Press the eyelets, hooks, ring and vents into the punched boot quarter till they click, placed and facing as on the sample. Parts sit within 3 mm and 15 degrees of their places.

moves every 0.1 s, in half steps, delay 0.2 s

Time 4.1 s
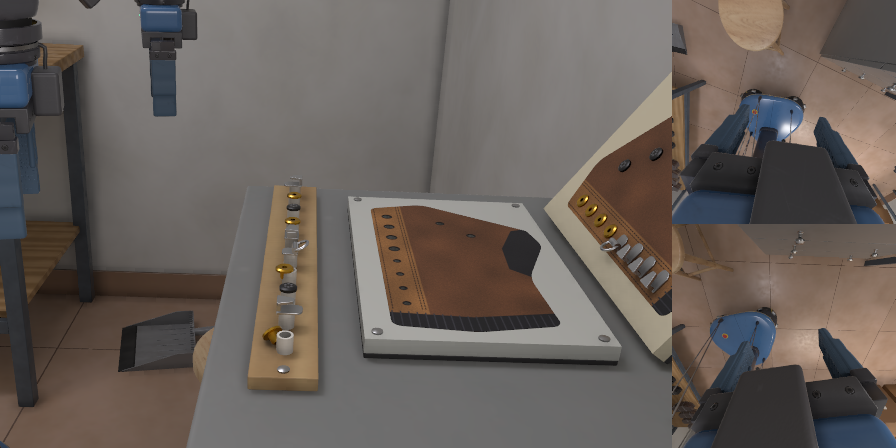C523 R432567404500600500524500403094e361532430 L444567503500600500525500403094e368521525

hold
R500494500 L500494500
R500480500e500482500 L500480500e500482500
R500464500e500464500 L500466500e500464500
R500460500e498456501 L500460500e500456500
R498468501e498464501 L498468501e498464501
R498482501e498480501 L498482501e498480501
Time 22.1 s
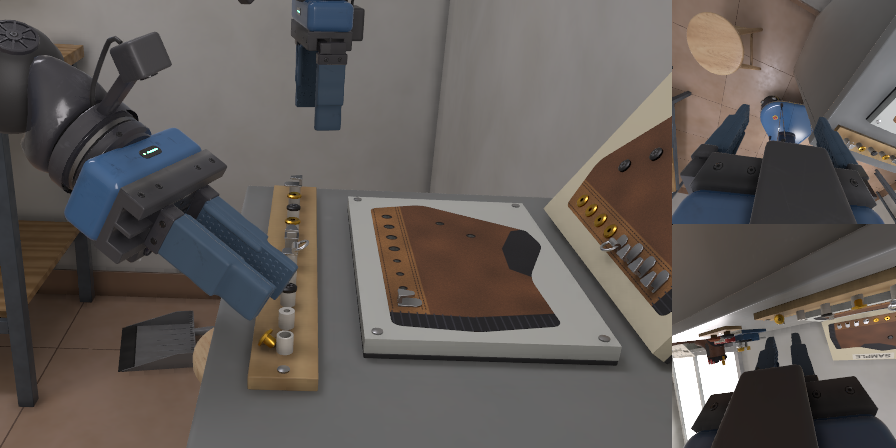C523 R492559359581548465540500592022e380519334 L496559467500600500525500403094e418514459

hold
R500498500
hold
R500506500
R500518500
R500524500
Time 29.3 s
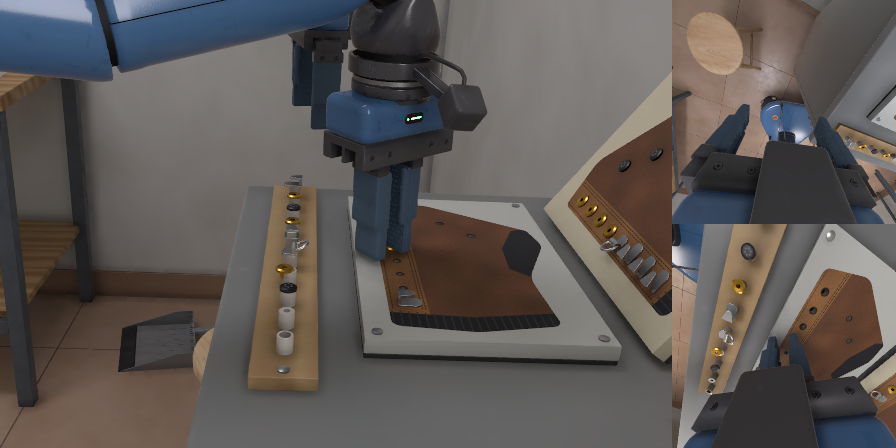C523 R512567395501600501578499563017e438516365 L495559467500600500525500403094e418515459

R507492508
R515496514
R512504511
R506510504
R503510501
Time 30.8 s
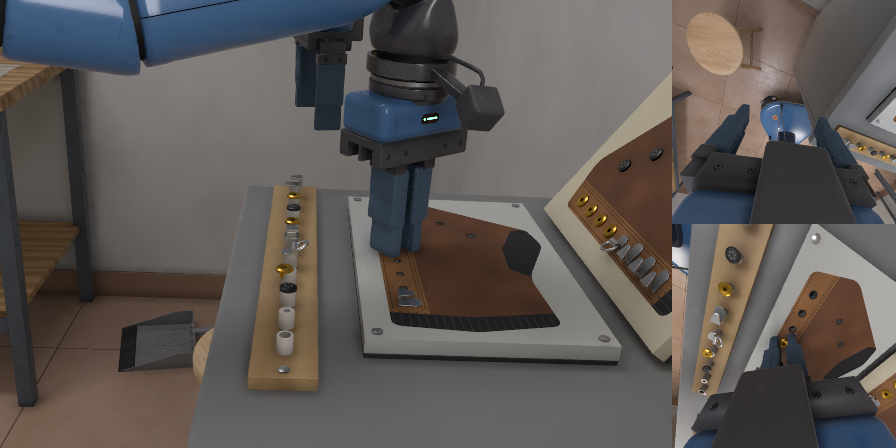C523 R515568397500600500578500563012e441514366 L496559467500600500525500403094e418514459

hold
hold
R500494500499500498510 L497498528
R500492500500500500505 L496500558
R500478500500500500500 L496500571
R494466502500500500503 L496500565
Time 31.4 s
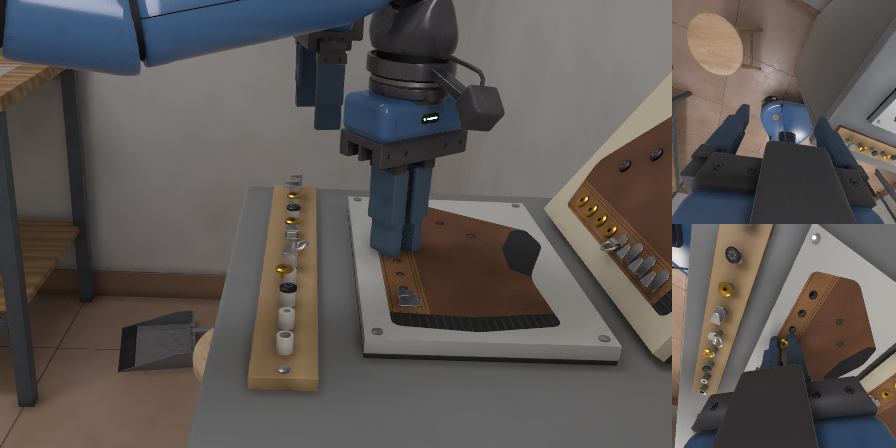C523 R515568397500600500578500563012e441514367 L496559471500600500525500403094e418514461

R475472508500504500500 L496500539
R453480516500508500500 L498498513
R428490524500512500500
R413498529500514500500 L499498498
R422502526500512500500
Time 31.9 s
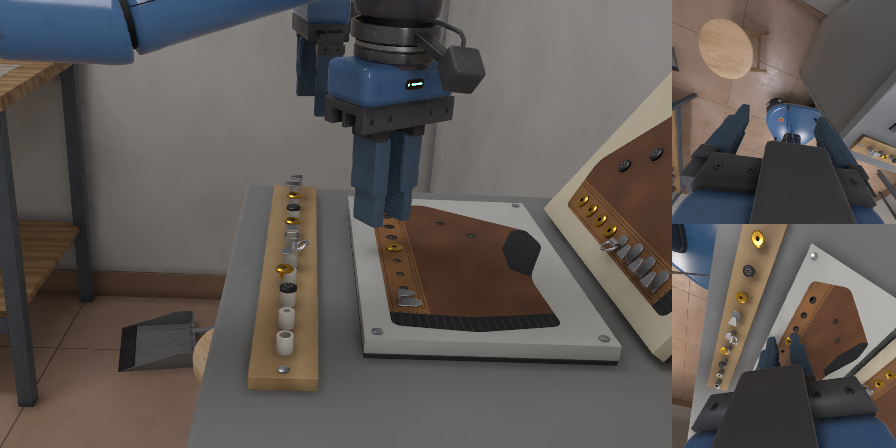C523 R508561400500600500580500560022e435517366 L495559483500600500525500403094e419513465

R441504520501510502500
R470504510
R491502503
hold
hold
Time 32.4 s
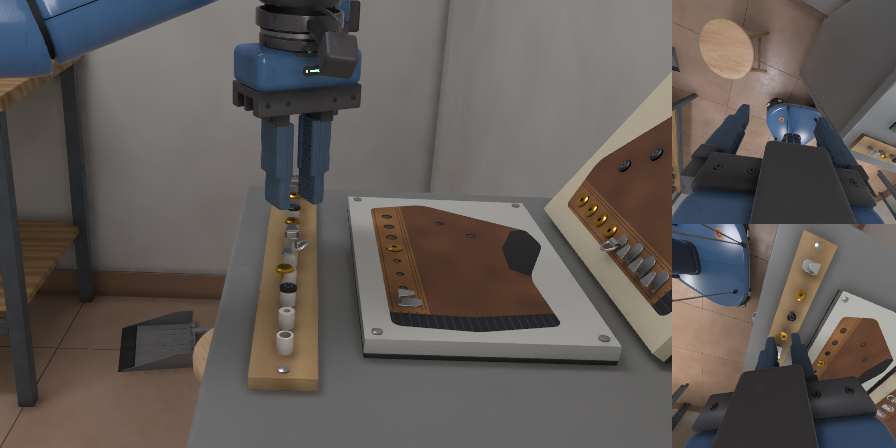C523 R492562406500600500585500553022e426520365 L495559482500600500525500403094e419513465

hold
hold
hold
hold
R501510502
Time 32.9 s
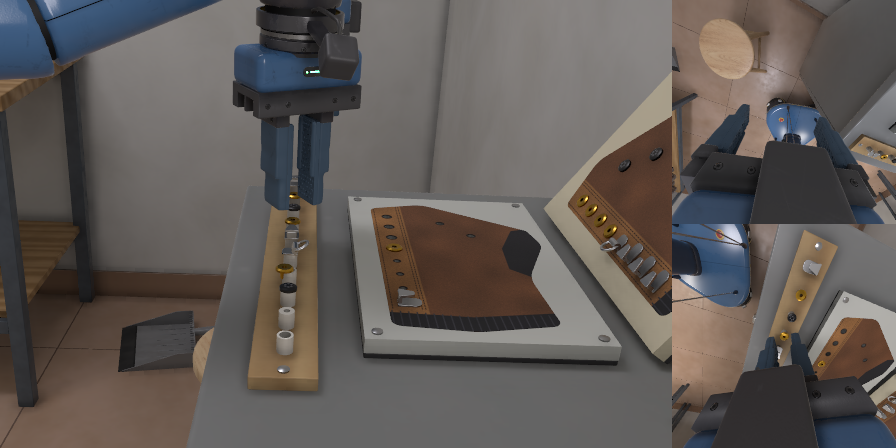C523 R492562405500600500585500553022e426520365 L495559482500600500525500403094e419513465

R501522502
R500520500
R499514498
hold
R500504500
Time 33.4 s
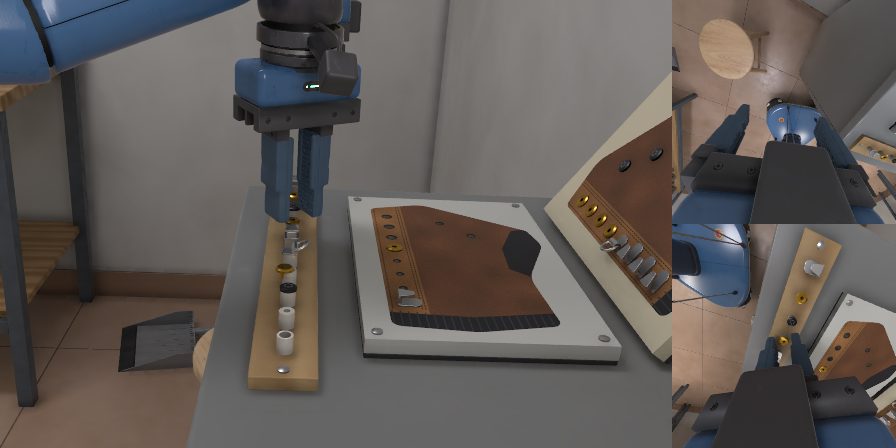C523 R493565406500600500585500553022e426520364 L495559482500600500525500403094e419513465

R500500500499500498478
R500500500
hold
hold
hold
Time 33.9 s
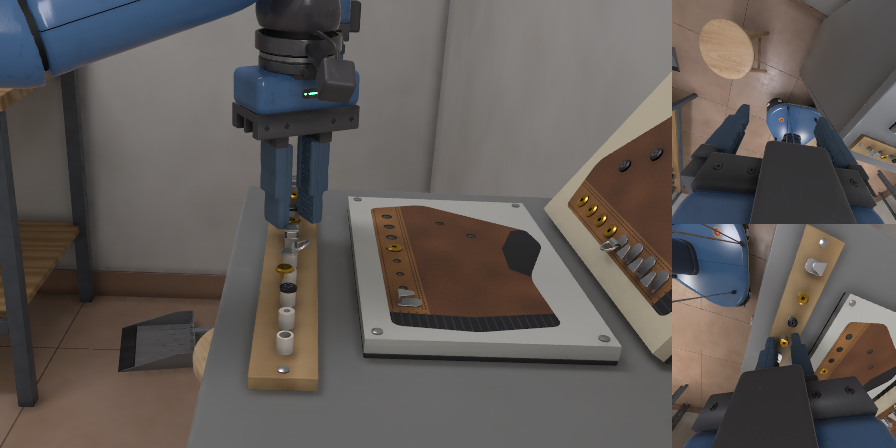C523 R493566406500600500585500553022e425520364 L495559482500600500525500403094e419513465

hold
R500496500
R500484500
R503472501
R520472504
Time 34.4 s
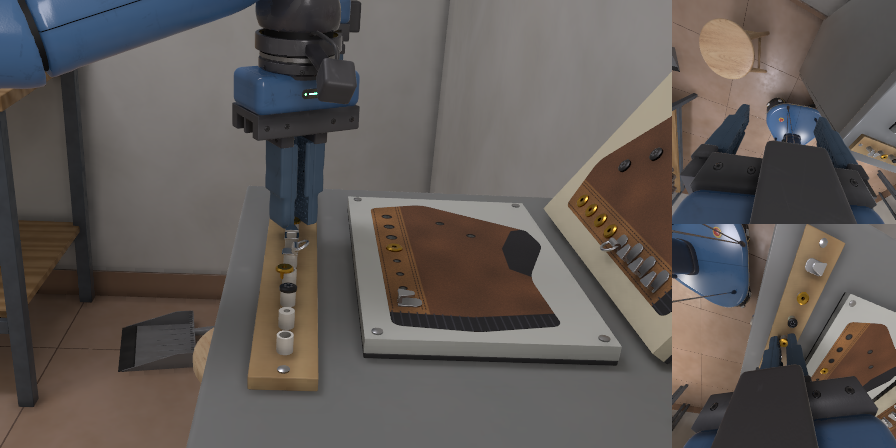C523 R493566406500600500585500553012e426520364 L495559482500600500525500403094e419513465

R542480507
R565490512
R577498514
R570506514500500500500
R556510509
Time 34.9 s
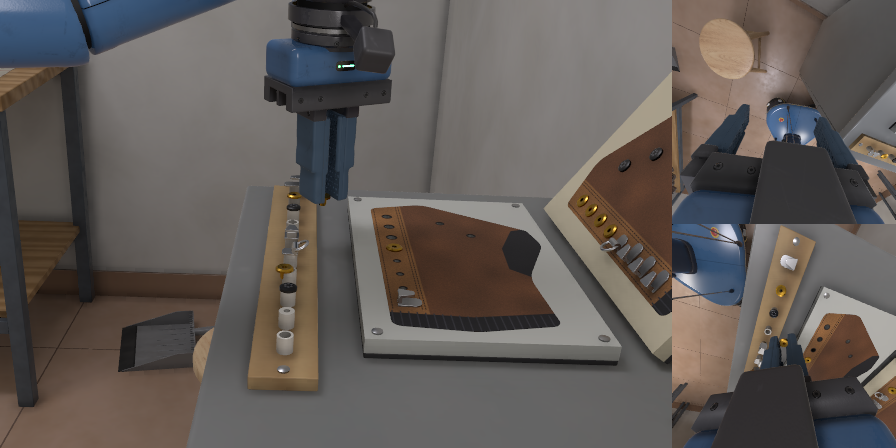C523 R503561407500600500585500553012e437516369 L495559482500600500525500403094e419513465

R534510506
R516506503
hold
R500500500
hold
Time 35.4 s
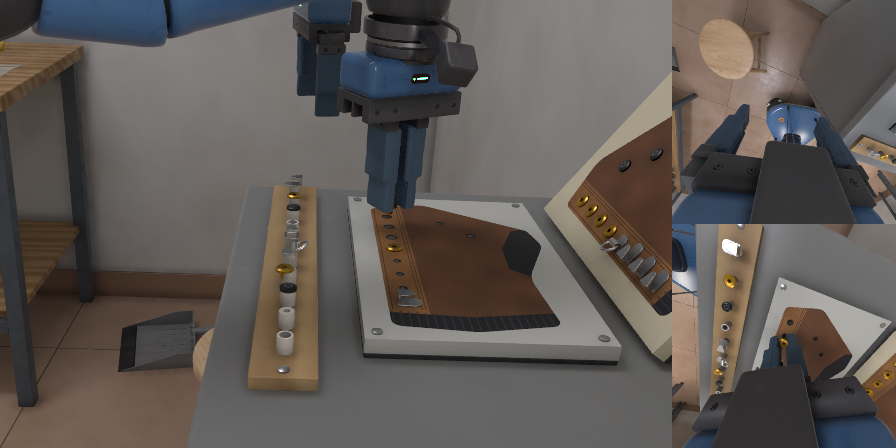C523 R514563409500600500585500553012e444512372 L495559482500600500525500403094e419513465

hold
hold
R499508498
R499516498
R499516498
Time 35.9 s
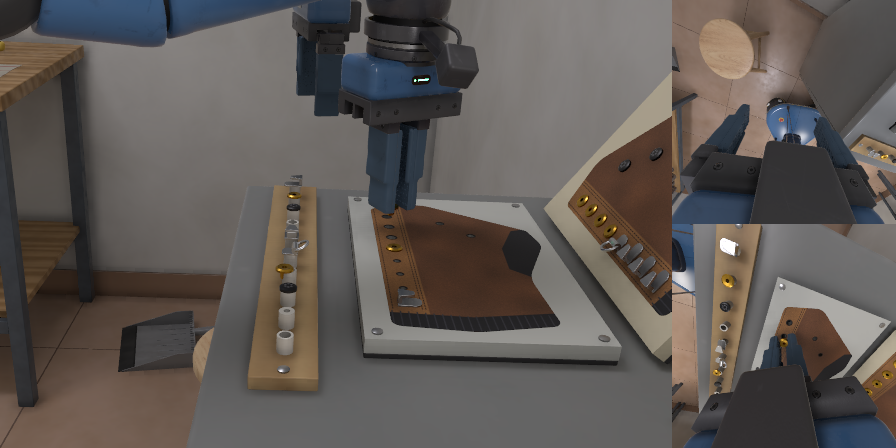C523 R514564409500600500585500553012e444512372 L495559482500600500525500403094e419513465

R500512500
R500512500
R500514500
R500518500
R498522501
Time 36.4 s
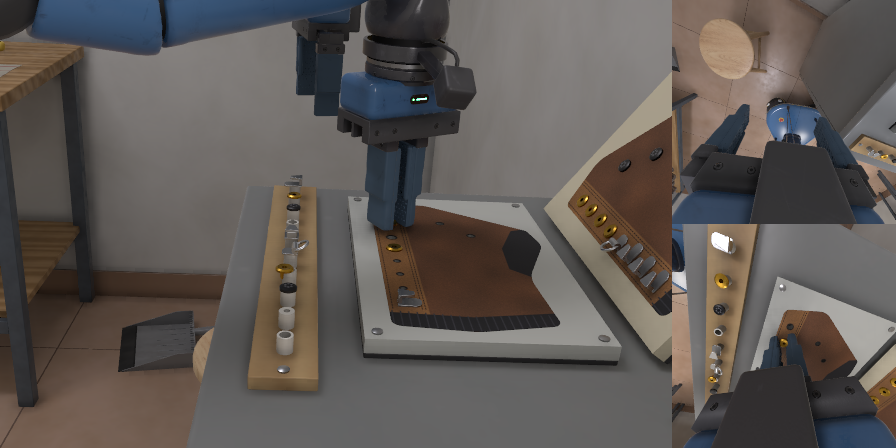C523 R514568409500600500585500553012e444512372 L495559482500600500525500403094e419513465

R500528500
R500532500
hold
R499528498
R499516498
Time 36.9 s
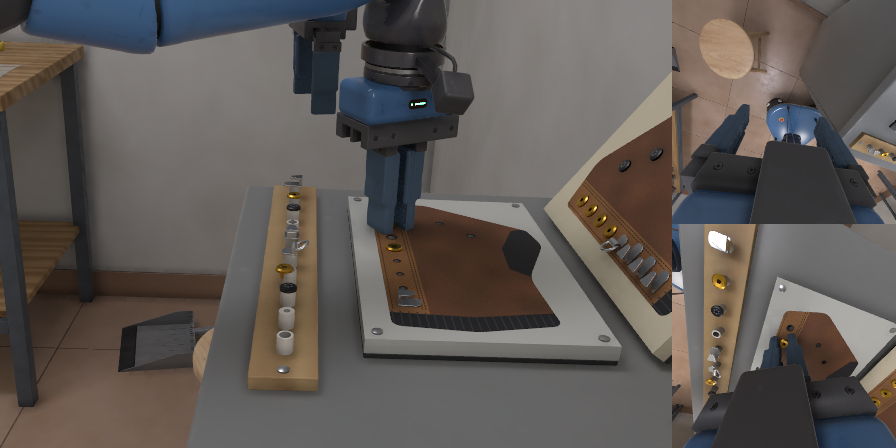C523 R514568409501600500585499553012e444511372 L494558482500600500525500403094e419513465

R499504498
R500498500
R500494500
hold
R500494500
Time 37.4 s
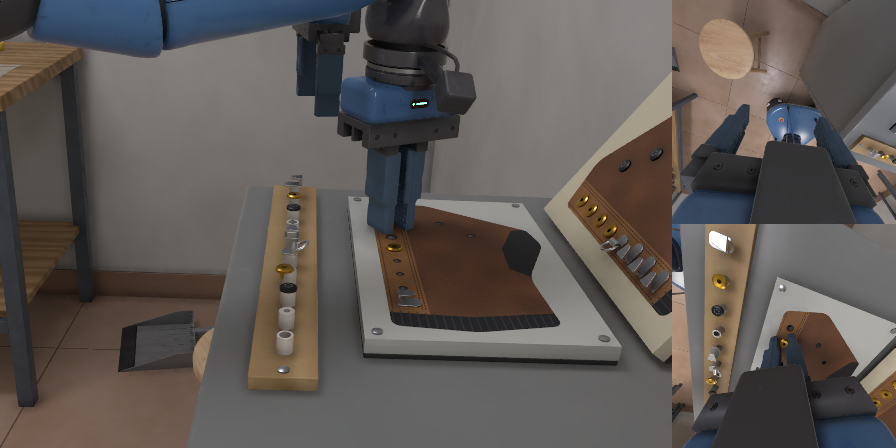C523 R514568409499600500585501553012e444512372 L496559482500600500525500403094e419514465

hold
hold
hold
R500492500
R500482500
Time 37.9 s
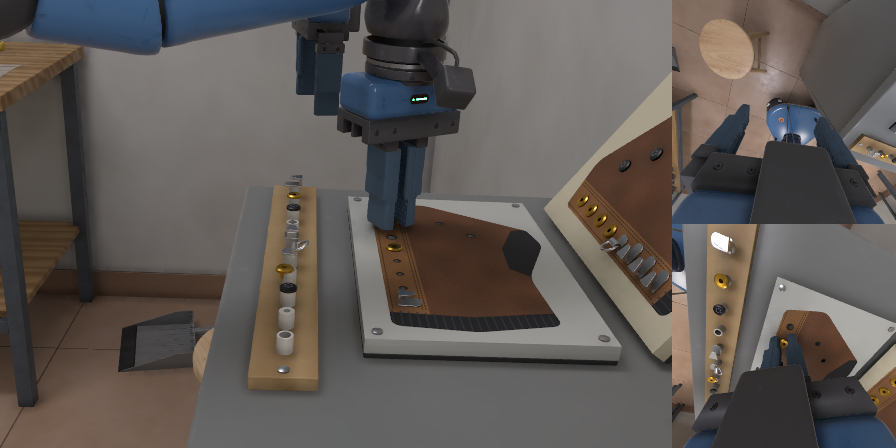C523 R514567409500600500585500553012e444512372 L495559482500600500525500403094e419513465

R498480501
R497482499
hold
hold
R500500500
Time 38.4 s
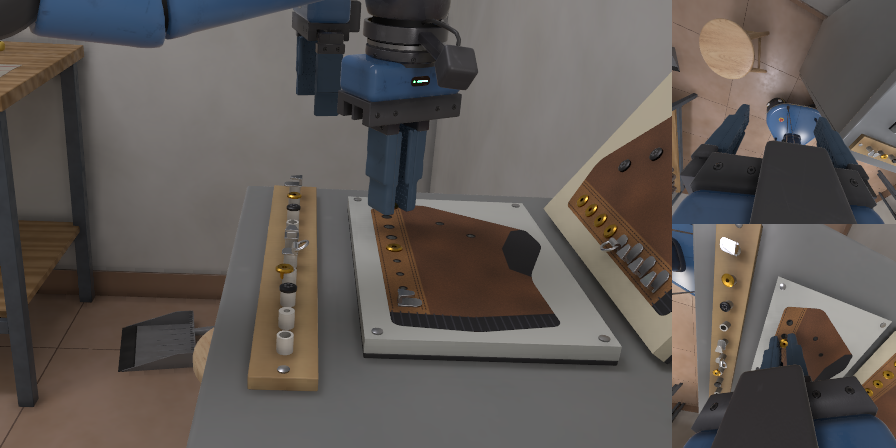C523 R514563409500600500585500553012e444512372 L495559482500600500525500403094e419513465

hold
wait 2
R500510500
R500520500
R500518500
R500512500
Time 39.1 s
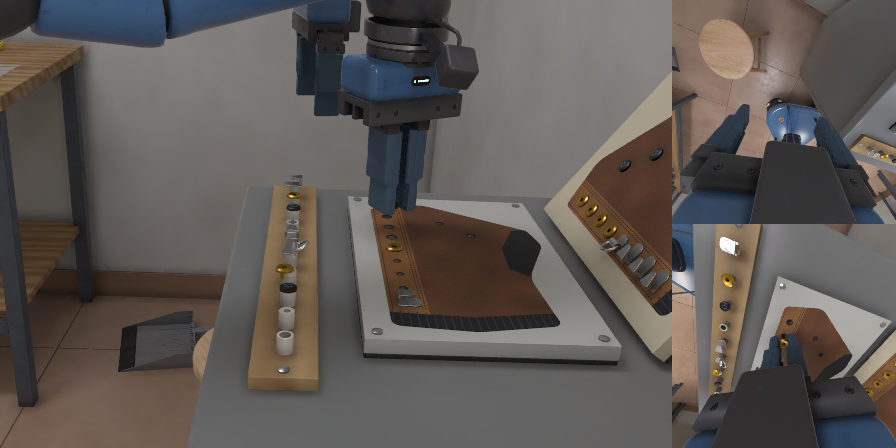C523 R514565409500600500585500553012e444512372 L495559482500600500525500403094e419513465

R498510501
R498508501500500500510
R500504500500500500505
hold
hold
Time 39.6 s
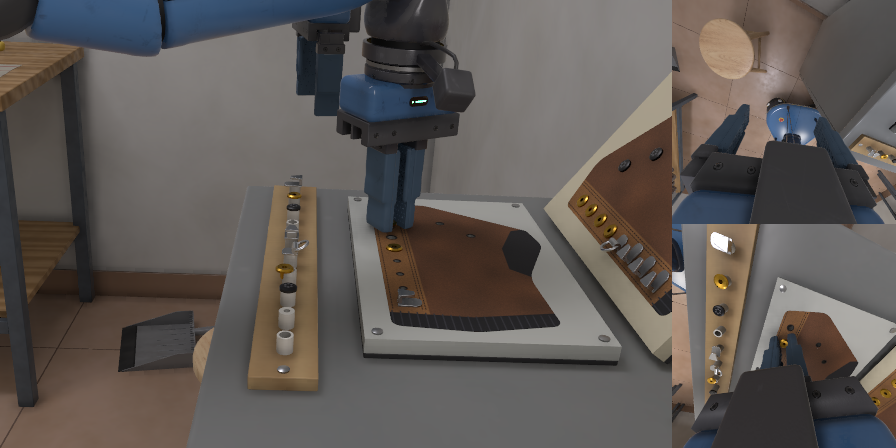C523 R514568409500600500585500553012e444512372 L495559482500600500525500403094e419513465

hold
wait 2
R498494501
R497488499
R489490493
R479496488
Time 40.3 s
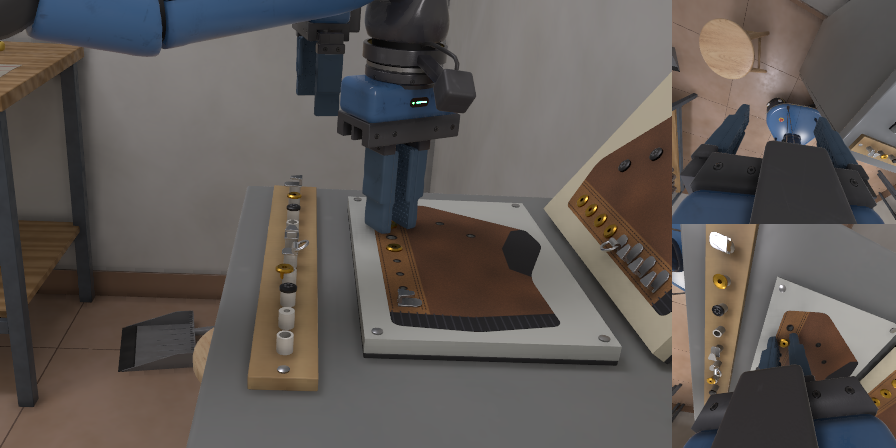C523 R514567409500600500585500553017e444512372 L495559482500600500525500403094e419513465

R484502489
R494506496
R500514500
R500520500
R498526501
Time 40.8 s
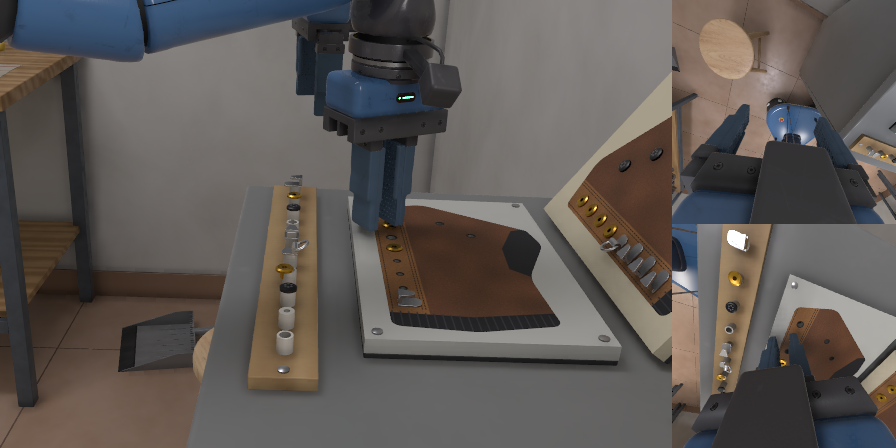C523 R511567407500600500585500553017e441514370 L495559482500600500525500403094e419513465

R498532501
hold
R500532500
hold
hold
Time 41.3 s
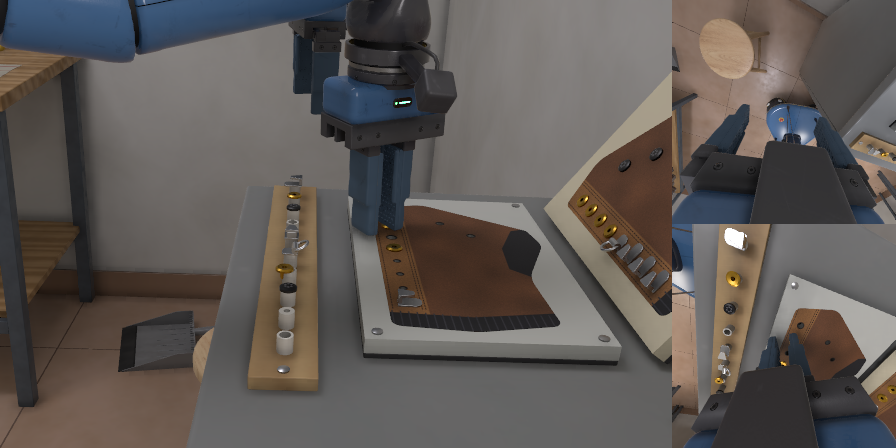C523 R511567407502600501585498552016e441514370 L494558482500600500525500403094e419513465

hold
hold
R498514501
R498500501499500504503
R501494502
R501490502
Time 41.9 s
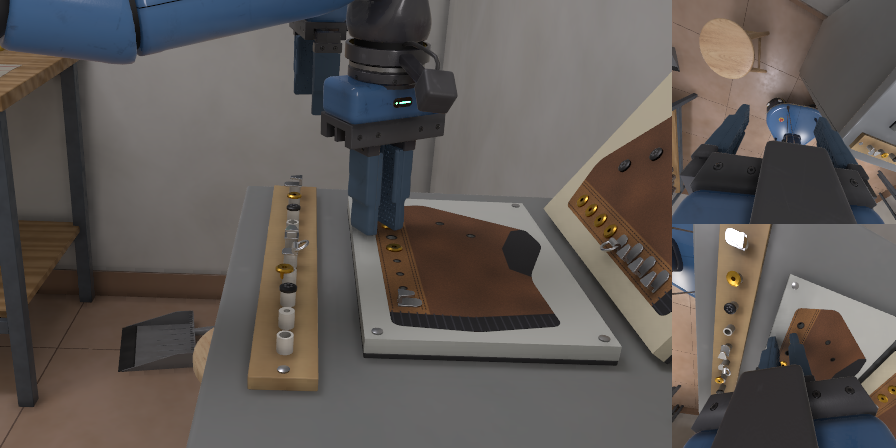C523 R511567407501600500585499552017e441514370 L495559482500600500525500403094e419514465

R508492506
R516496511
R513504508
R506510504
R503510501
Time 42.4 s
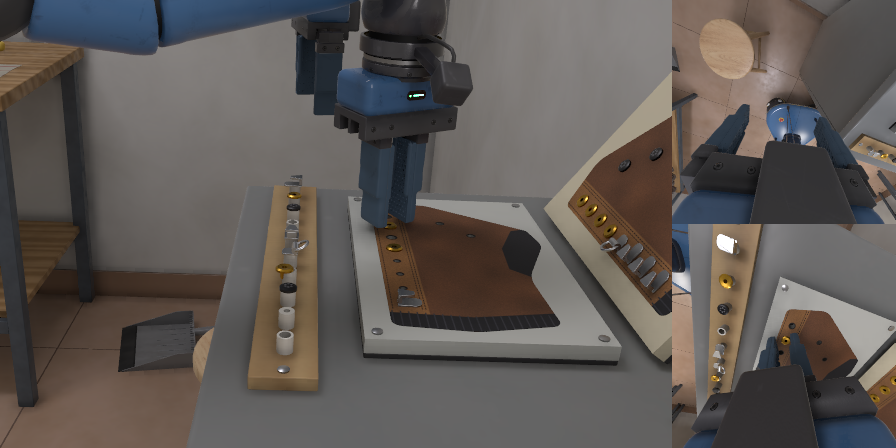C523 R514567409500600500585500553019e444512372 L495558482500600500525500403094e419513465

hold
hold
R497500499500500500481
hold
hold
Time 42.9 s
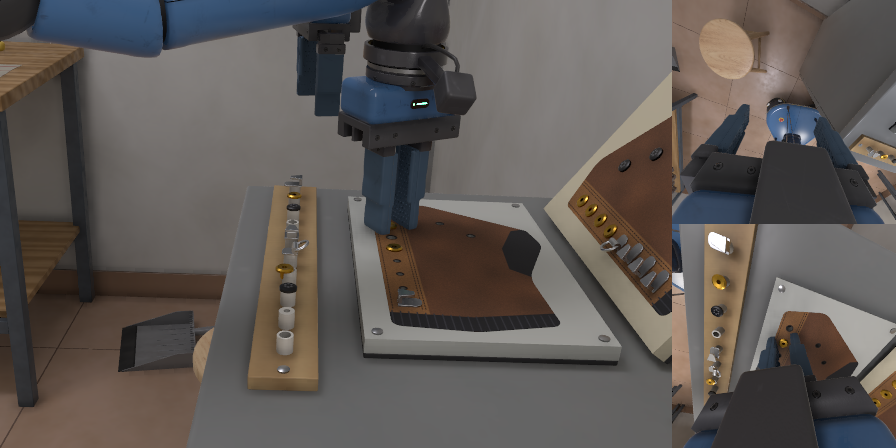C523 R514568409500600500585500553019e444512372 L495559482500600500525500403094e419513465

R500500500
hold
R500498500
R500496500
hold
R500494500
hold
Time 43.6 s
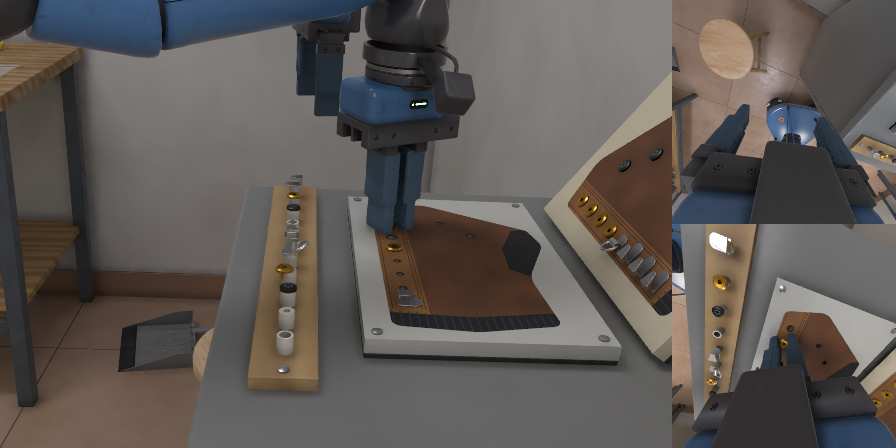C523 R514568409499600500585500552012e444512372 L496559482500600500525500403094e419513465

hold
R500494500499500498510
R500494500499500498505
hold
hold
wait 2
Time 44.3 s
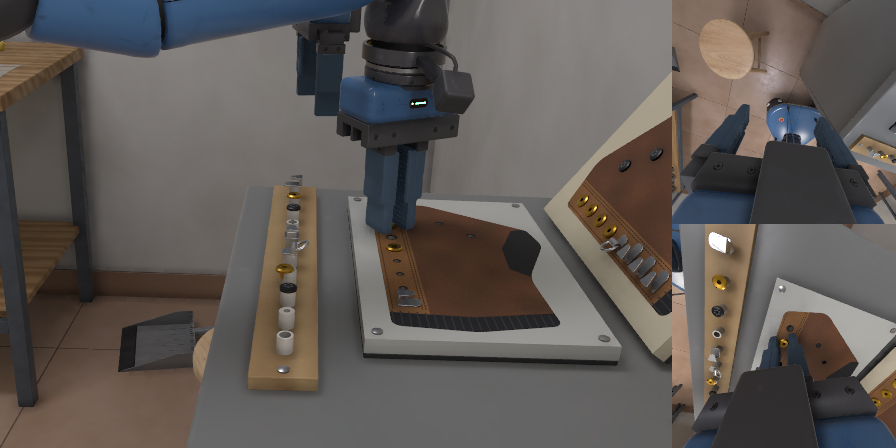C523 R515567409500600500585500552017e444512372 L495559482500600500525500403094e419513465

R498494501
R500478500
R487470506500506500505
R466472518501518502500
R439484531501530502500
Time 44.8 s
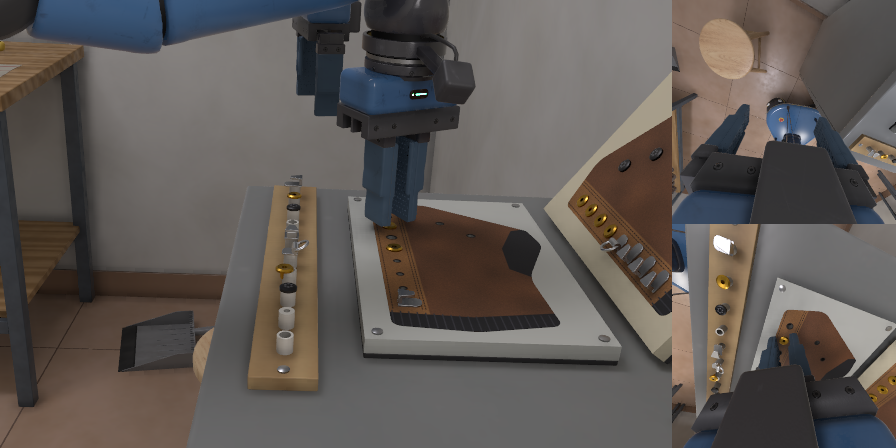C523 R514564410500600500585500552017e443512372 L495559482500600500525500403094e419513465

R417494543500540500500
R414500546500540500500
R429502539500534500500
R455504524500524500500
R482502508
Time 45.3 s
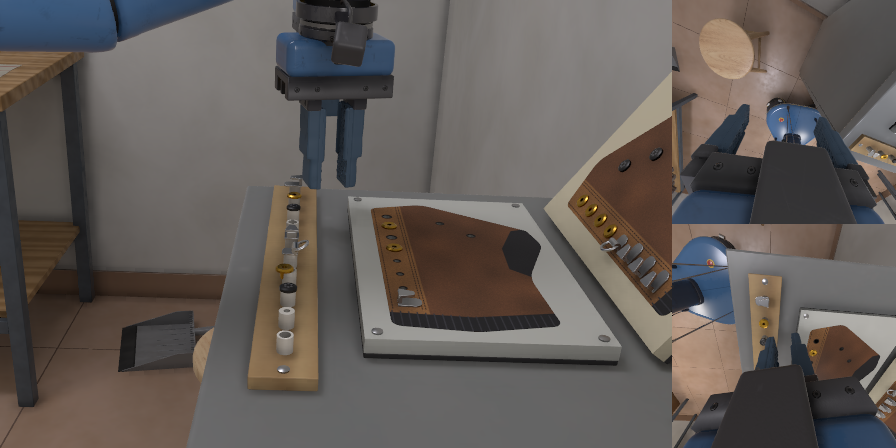C523 R496561420500600500597500524022e432517372 L495559482500600500525500403094e419513465

R498500501501502502500
hold
hold
hold
hold
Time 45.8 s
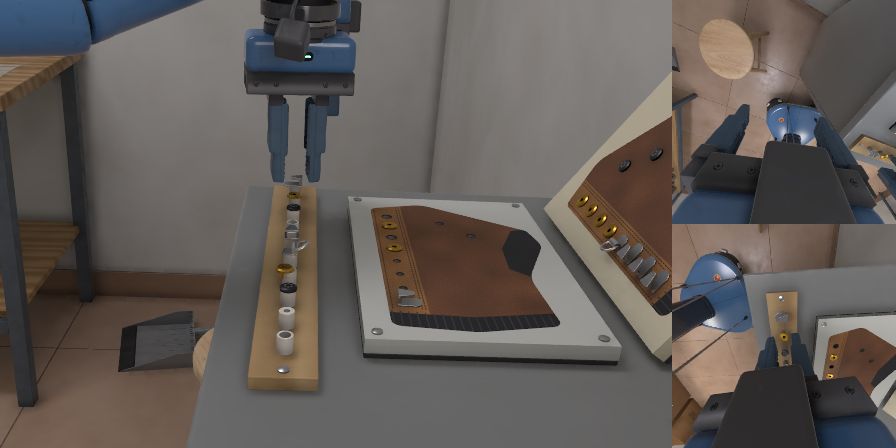C523 R492562422500600500599500516022e431517372 L496559482500600500525500403094e419513465

hold
R500510500
R500522500
R500522500
R500514500
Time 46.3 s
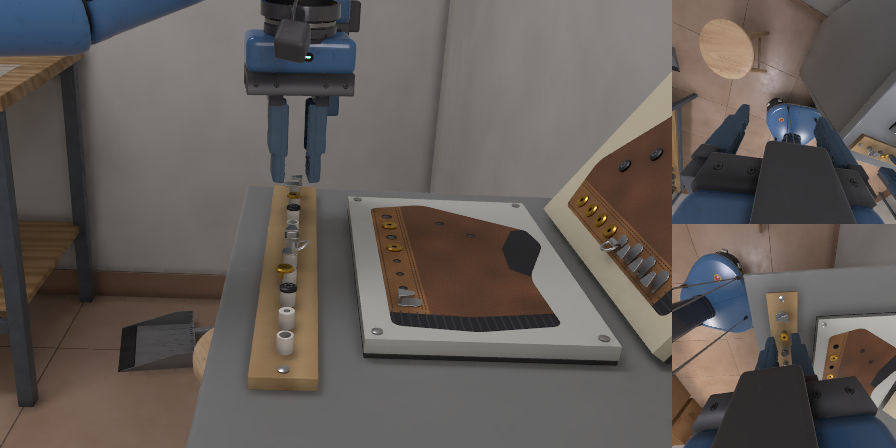C523 R492563422500600500599500516022e431517372 L495559482500600500525500403094e419513465

R500506500
hold
hold
R500500500500500500478
hold
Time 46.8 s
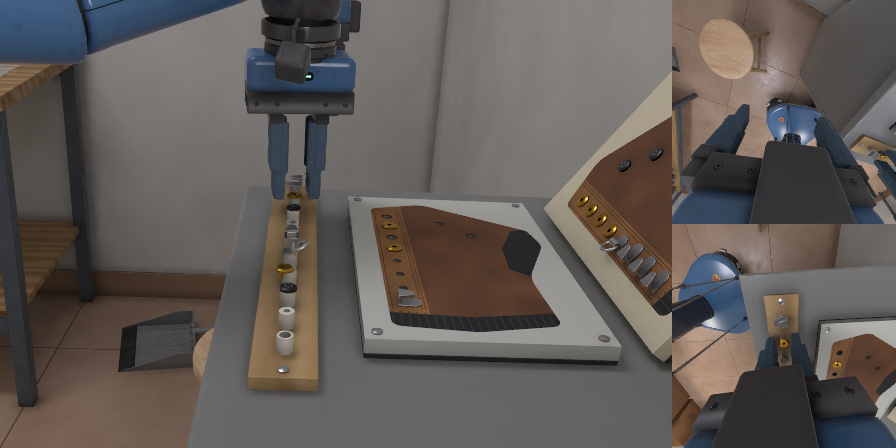C523 R492566422500600500599500516022e430517372 L495559482500600500525500403094e419513465

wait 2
R500500500
hold
R500492500
R500476500
R508470493
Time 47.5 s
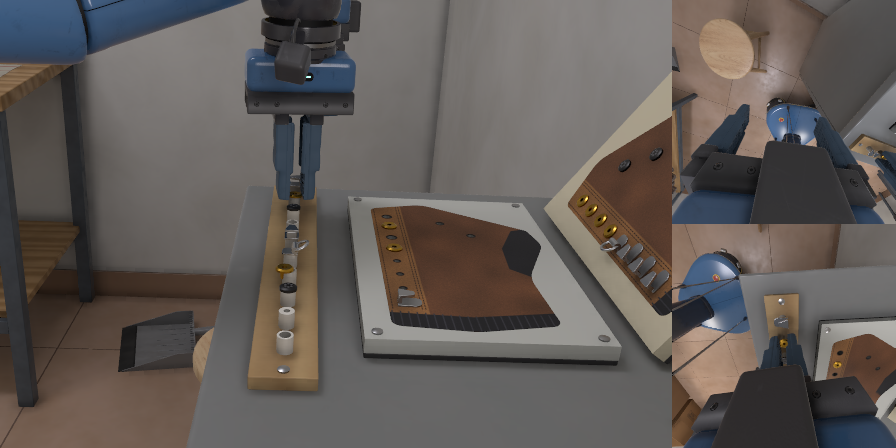C523 R492566422500600500599500516012e430517372 L495559482500600500525500403094e419513465

R523476480
R541486465
R559494455
R567498448
R564500447
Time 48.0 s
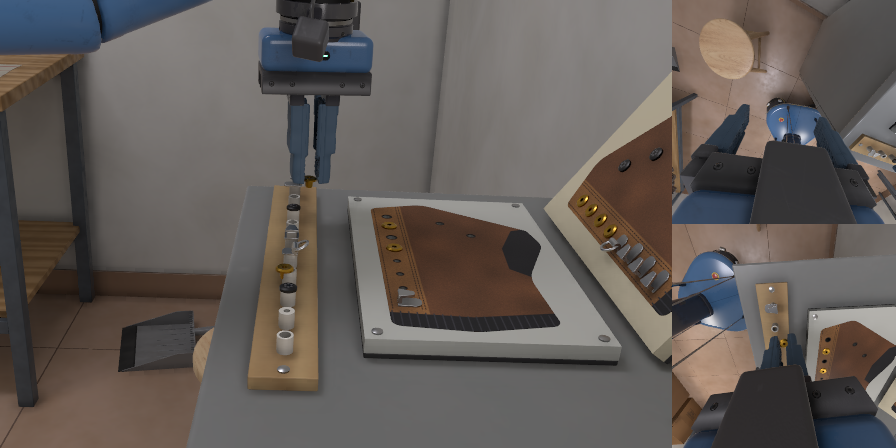C523 R499560416500600500599500516012e435516371 L495559482500600500525500403094e419513465

R555504456
R542510467
R525510479
R513508489
R504504494
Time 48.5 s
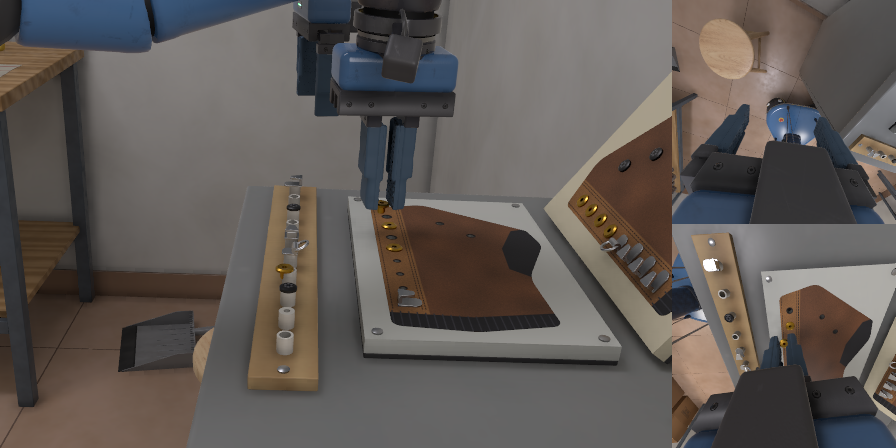C523 R513562404499600500599501516012e442513369 L495559482500600500525500403094e419513465

R501502497
hold
hold
hold
hold
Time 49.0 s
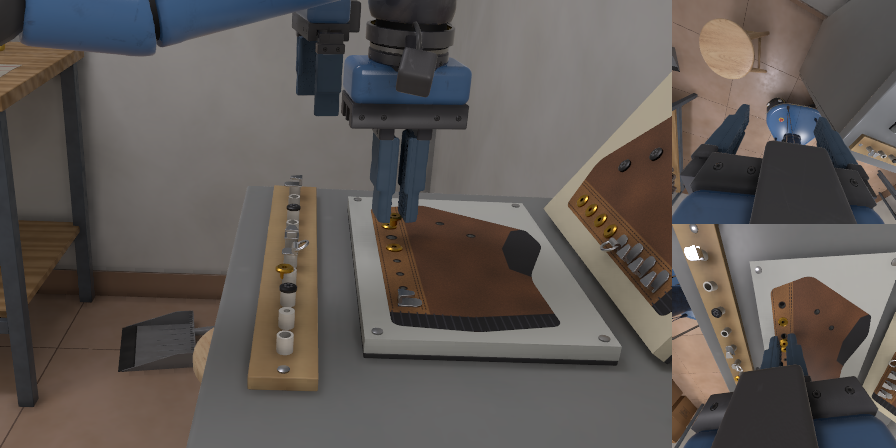C523 R514563403500600500599500516012e443513369 L495559482500600500525500403094e419513465

R498508501
R498516501
R498516501
R500512500
R500510500
R500508500500500500510
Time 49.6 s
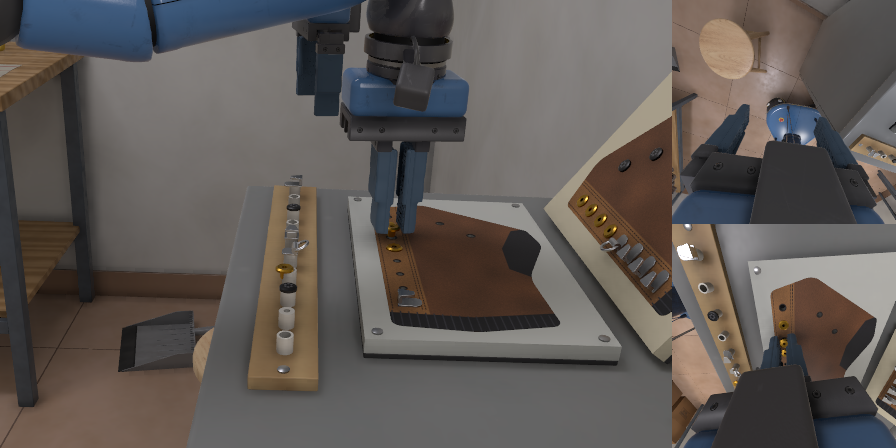C523 R514566403500600500599500516012e442513369 L495559482500600500525500403094e419513465

R500504500500500500506
hold
hold
hold
hold
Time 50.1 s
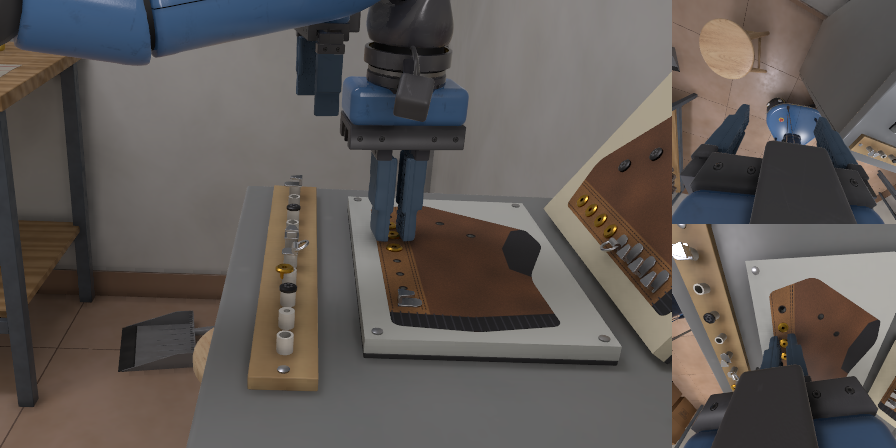C523 R514567403500600500599500516018e442513369 L495559482500600500525500403094e419513465

hold
R500494500
R497490499
R487492498
R475498496
R482502496
